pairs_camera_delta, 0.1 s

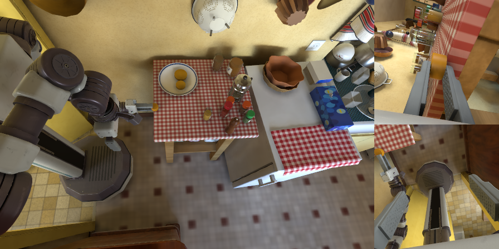R -221 20 647, -7 39 92, 7 92 -39, 104. L -182 -94 1107, 99 -3 11, -9 40 91, 20. Camera 1856, 7 -39 -92

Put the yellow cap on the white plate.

R: position x=+0 y=+0 z=+0 | L: position x=+0 y=-1 z=-1 rotation rx=+0.0 ry=-0.3 rz=+0.1 grip=-6
